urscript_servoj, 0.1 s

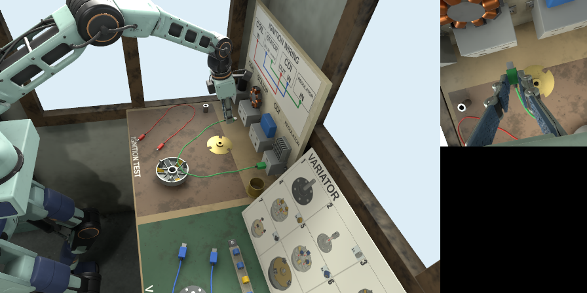R joints -11 55 11 66 -18 48 27, 697 188 98, 23 0 -97, 0 -100 0, 17. Torso joints 362. Base. Camera 399 -578 796, 24 65 -72, 96 -26 9
servoj([-0.1960, 0.9584, 0.1998, 1.1517, -0.3119, 0.8412, 0.4797])
rq_move(224)
set_torso([0.362])
set_base([0.000, 0.000, 0.0000])

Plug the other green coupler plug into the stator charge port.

servoj([-0.1943, 1.0128, 0.2015, 1.0639, -0.3091, 0.8629, 0.4595])
rq_move(255)
set_base([0.000, 0.000, 0.0001])
